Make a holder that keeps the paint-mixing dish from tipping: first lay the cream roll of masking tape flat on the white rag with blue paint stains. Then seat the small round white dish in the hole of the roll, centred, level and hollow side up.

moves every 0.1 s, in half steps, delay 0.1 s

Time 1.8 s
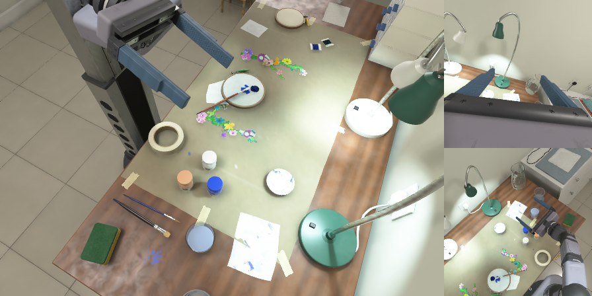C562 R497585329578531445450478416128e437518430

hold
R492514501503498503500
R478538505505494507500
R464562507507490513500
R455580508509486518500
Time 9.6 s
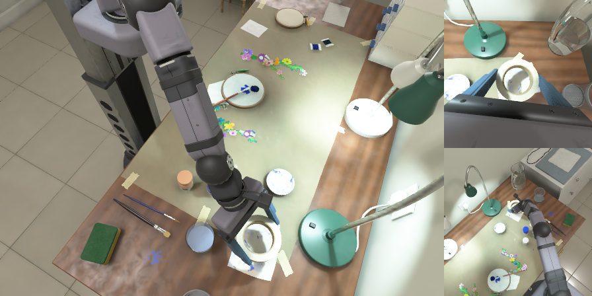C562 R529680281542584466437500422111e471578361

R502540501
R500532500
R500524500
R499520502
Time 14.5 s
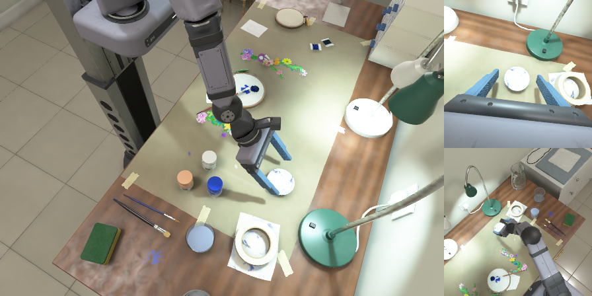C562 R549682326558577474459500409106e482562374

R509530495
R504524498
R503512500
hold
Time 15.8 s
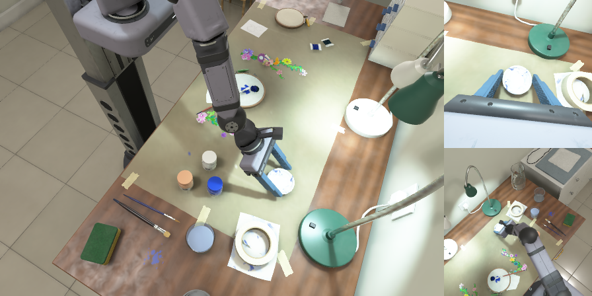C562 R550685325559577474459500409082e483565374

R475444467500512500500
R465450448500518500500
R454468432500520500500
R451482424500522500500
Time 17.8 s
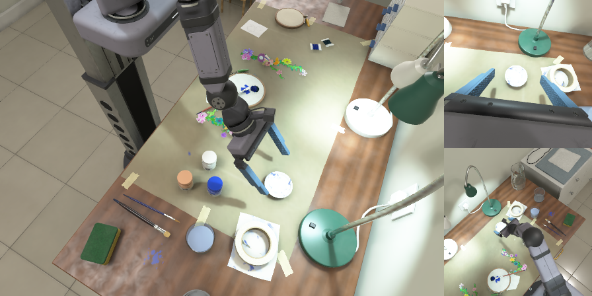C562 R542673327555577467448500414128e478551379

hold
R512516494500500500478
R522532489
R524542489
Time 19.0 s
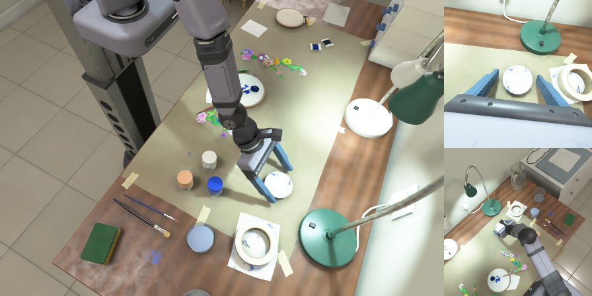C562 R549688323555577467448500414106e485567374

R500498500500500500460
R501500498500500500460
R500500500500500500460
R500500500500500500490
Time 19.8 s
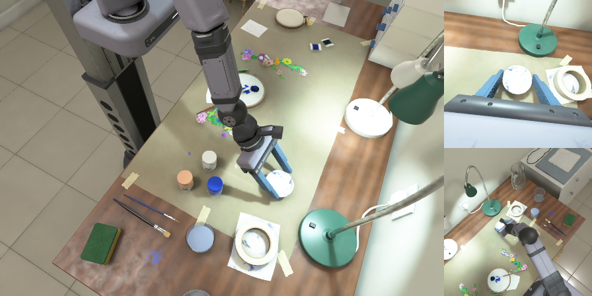C562 R546679319554577465446500416081e482561375

R452452428500514500500
R444472419500514500500
R449486423500512500500
R458496438500510500500
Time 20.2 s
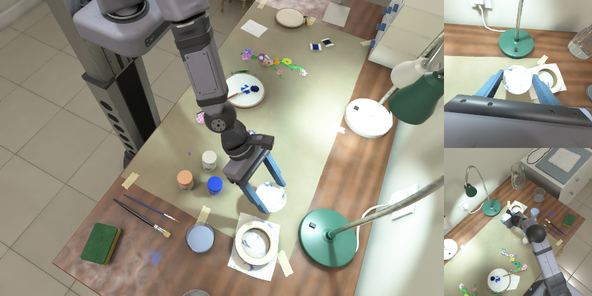C562 R535674303551577461438500421081e474558371

R473498457
R488498480
R498498496500502500500
hold
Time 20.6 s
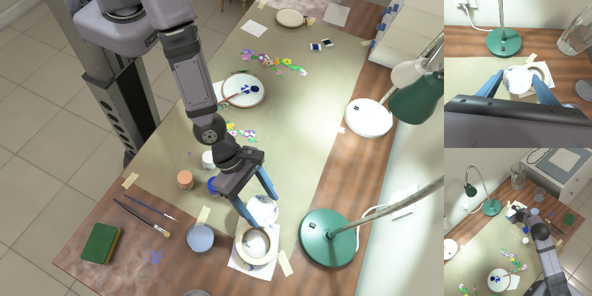C562 R532673299550577460437500423081e472559369

hold
R500500500
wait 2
R494502472
R491504444
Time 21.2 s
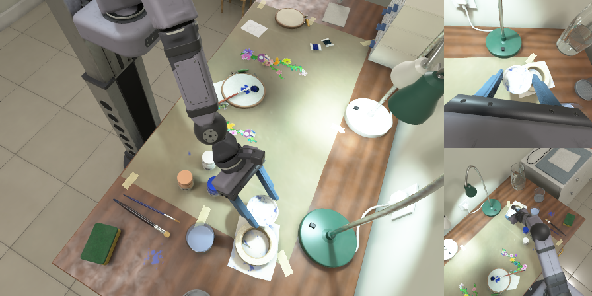C562 R532673299550577460437500422081e472560368

R489508434
R489510434
R491520447
R493532461
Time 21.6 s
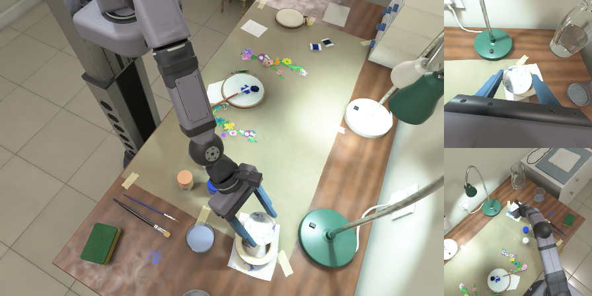C562 R529677284550577460437501422081e469569362

R498536478
R499534492
R500526497
R500520500
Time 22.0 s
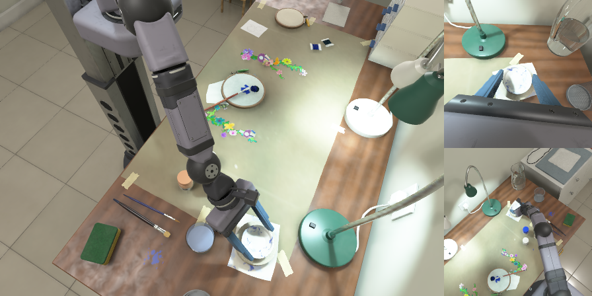C562 R529684281550577460437500423081e469577360

R500510500
hold
hold
R500500500
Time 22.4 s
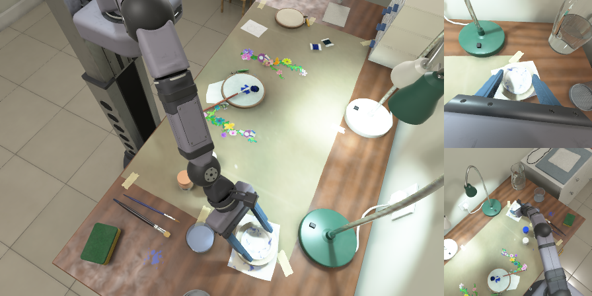C562 R529685281550577460437500423081e470578360

R500500500500500500519
hold
hold
hold
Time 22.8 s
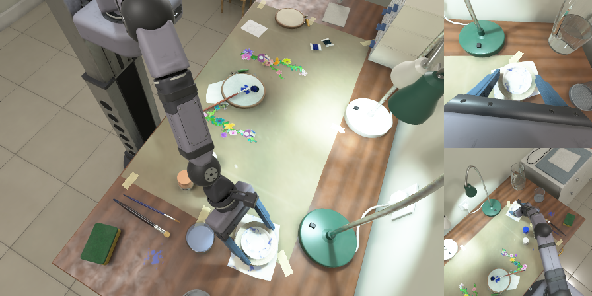C562 R529685281550577460437500423100e470578360

R500496500
R500476500
R497452503
R490432510
R479422517
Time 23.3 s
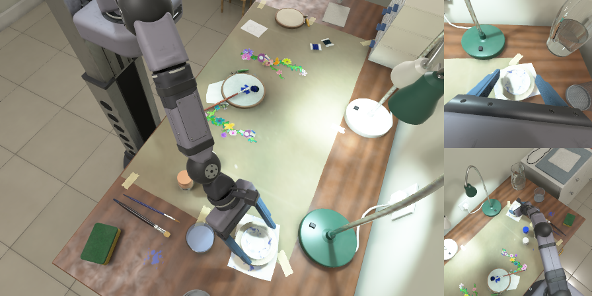C562 R528676282550577459437500423100e468570362

R470422525
R463432530
R465446528
R471462523
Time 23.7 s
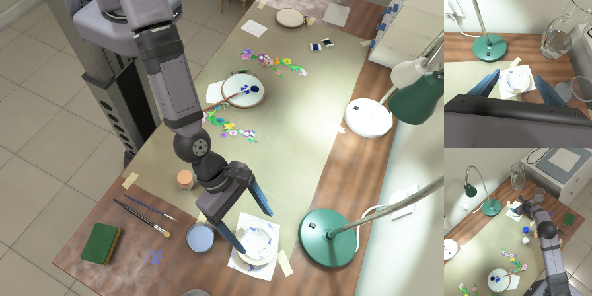C562 R521661287550576459437500423100e463554367

R484480513
hold
hold
hold
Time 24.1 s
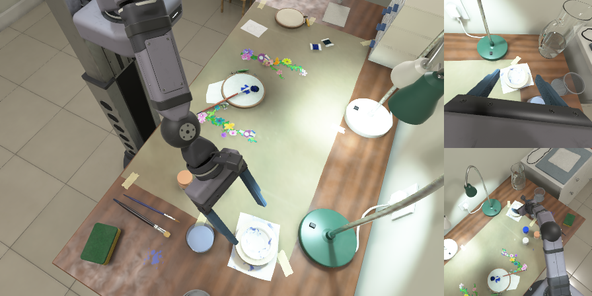C562 R519658289550577459437500423100e462551369

hold
hold
hold
hold
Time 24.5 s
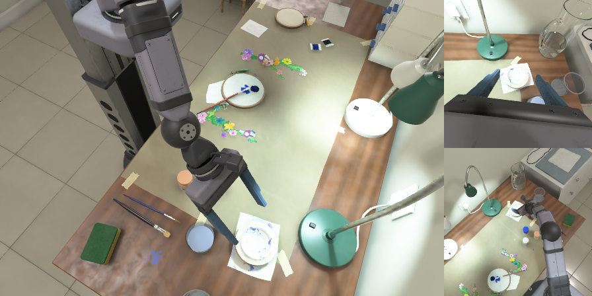C562 R519658289550577460437500423100e462551369

hold
hold
hold
hold
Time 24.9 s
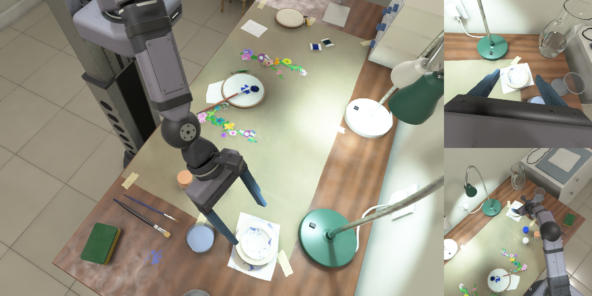C562 R519658289550577460437500423100e462551369

done
